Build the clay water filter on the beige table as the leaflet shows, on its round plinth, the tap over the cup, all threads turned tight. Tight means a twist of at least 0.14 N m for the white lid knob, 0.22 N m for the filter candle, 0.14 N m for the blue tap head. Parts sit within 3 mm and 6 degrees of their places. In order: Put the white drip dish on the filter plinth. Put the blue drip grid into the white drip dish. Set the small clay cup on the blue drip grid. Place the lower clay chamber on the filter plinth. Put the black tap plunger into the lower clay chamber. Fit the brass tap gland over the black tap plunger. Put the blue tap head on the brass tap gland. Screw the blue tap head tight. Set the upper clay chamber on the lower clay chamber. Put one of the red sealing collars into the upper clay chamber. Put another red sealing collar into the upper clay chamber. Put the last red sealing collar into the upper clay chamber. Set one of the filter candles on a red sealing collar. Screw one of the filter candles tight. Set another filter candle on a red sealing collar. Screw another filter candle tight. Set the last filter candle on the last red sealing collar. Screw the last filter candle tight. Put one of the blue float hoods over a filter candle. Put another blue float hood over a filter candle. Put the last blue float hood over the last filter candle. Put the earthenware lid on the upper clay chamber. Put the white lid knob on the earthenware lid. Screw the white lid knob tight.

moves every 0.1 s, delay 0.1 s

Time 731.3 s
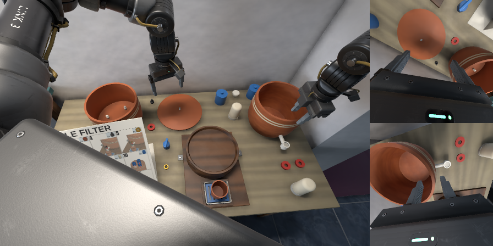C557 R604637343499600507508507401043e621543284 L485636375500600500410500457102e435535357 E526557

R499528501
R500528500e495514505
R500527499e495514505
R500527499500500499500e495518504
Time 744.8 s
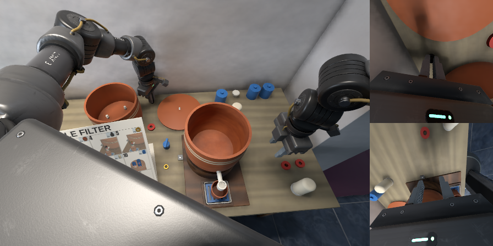C558 R576635310500600500508500400038e621537283 L459677395500600500457500410009e432568356 E526557

L500488500
L500475501
L500463500
L500450498500502500500
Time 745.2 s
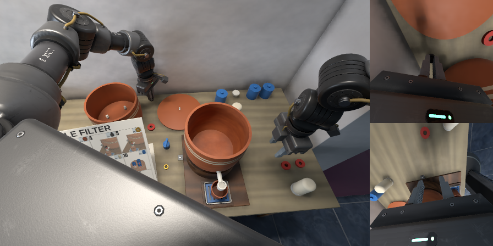C558 R576635310500600500508500400038e621537283 L459671395500600500457500410009e430565356 E526557

L501441496500503500500e483458500
L502437491500505500500
L503438485499507500500
L505442475499508500500
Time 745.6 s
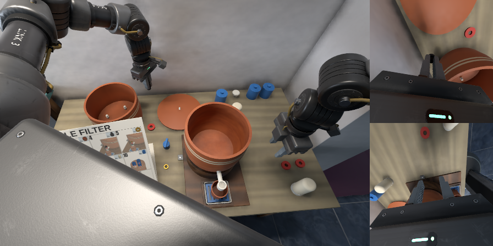C558 R576635310500600500508500400038e621536283 L460647393500600500453501412009e422550355 E526557

L507448467499508500500
L509459458500508501500
L510470453500508501500e488480493
L510481456499507500500e493487495
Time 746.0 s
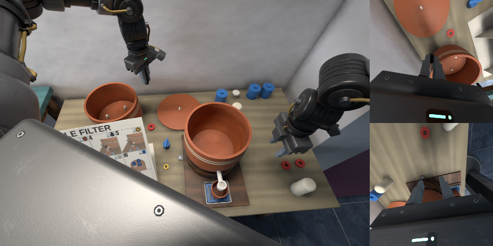C558 R576635311500600500508500400038e621536283 L463628379500600501443501418009e414537352 E526557

L509489461499506500500e496492497
L511493456499507500500e501495499
L516491449499508500500e505493501
L521489444499509500500e516485502
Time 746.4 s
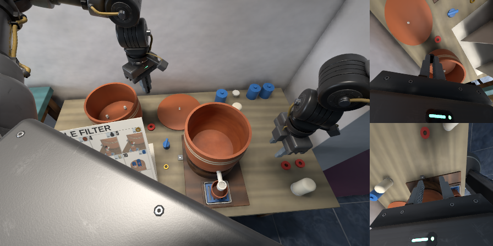C558 R576635310500600500508500400038e621537282 L467624362500600501436500423009e412533350 E526557

L526489442499509500500e528477504
L532489445499509500500e541477506
L539488448499509500500e553479507
L544489454499509500500
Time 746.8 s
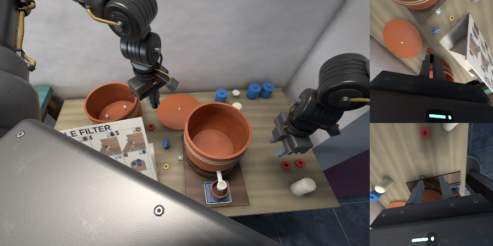C557 R576635311500600500508500400038e621536283 L478619341500600501427500432009e422526352 E526557

L548489459499509500500
L550489460499509500500
L549489458499508500500
L546489455499508500500e567484486
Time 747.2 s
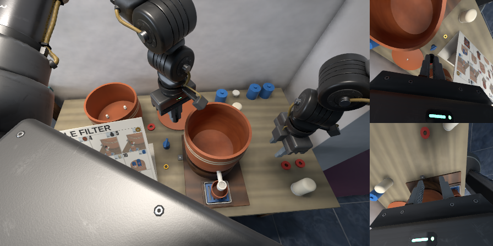C558 R576635310500600500508500400038e621536283 L497614324500600500419500441009e447520353 E526557

L543489453499508499500e564484480
L542489453500509499500
L542491455500509500500
L539495457499508500500
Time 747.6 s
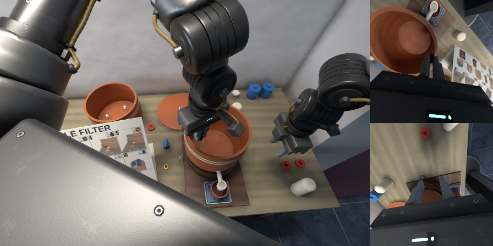C558 R576635311500600500508500400038e621536283 L515610306500600500413500451009e474513346 E526557

L534502460499508500500
L532518467499508499500
L531535474500507499500
L521549479500505500500
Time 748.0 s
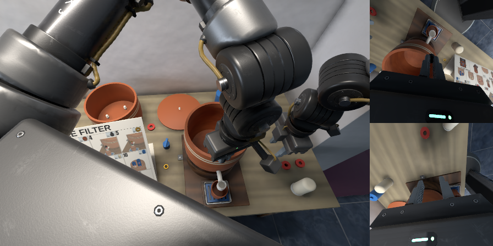C557 R576635311500600500508500400038e621536283 L529614291500600500408500461009e495515337 E526557

L510554482500504500500
L501545486
L498532491500501499500
L497517496
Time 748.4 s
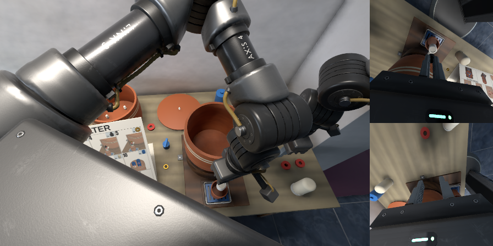C558 R576635310500600500508500400038e621536283 L533632285499600500406499465009e508532332 E526557

hold
hold
hold
hold
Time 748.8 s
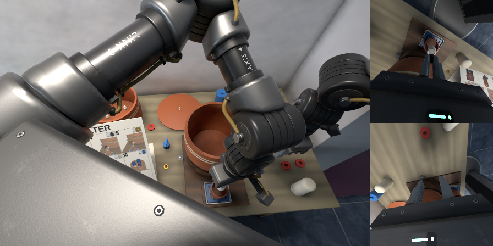C558 R576635310500600500508500400038e621536283 L532635284500600500406500465009e510536332 E526557

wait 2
L499507500
L499514500
L499518500
L499515500
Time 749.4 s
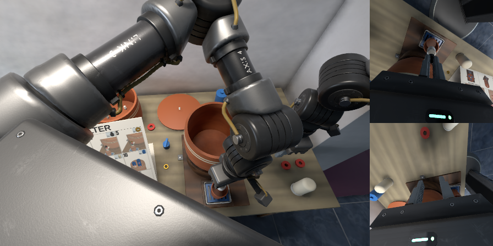C557 R576635311500600500508500400038e621536283 L532638284500600500406500465009e510538332 E526557

L499509500
hold
hold
L500500500
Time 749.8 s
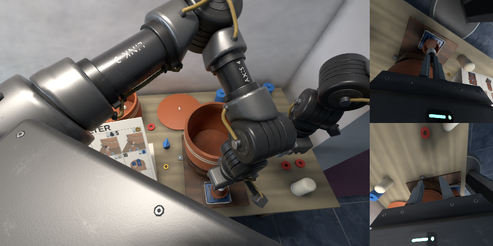C557 R576635311500600500508500400038e621536283 L532642284500600500406500465009e511542332 E526557

hold
L500501500
L500503500
L501506499
L501507499
L500505500
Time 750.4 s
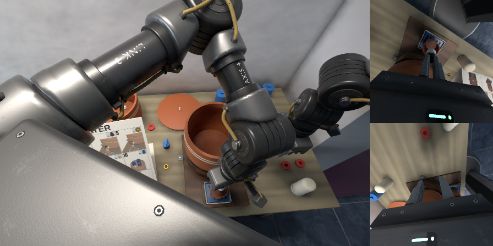C557 R576635311500600500508500400038e621536283 L532643284500600500406500465009e511543332 E526557

hold
L500501500
hold
hold
L500500500500500500513
